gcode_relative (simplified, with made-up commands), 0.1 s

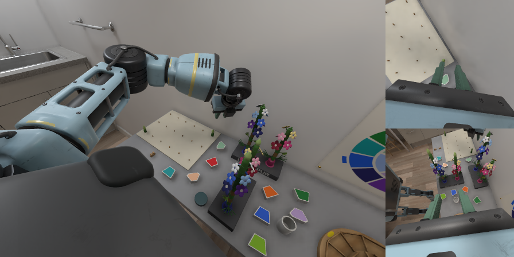R 463 -91 329, -8 67 -73, 99 12 0, 42. L 619 322 146, 28 38 -88, 80 -60 0, 26. Base. Head 44 42. Camera 177 58 522, 53 52 -67, 70 -71 0

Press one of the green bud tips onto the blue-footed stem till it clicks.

T2 G91 G1 X0.0 Y6.9 Z-18.0 A0.5 B-0.4 C0.2 S25.9
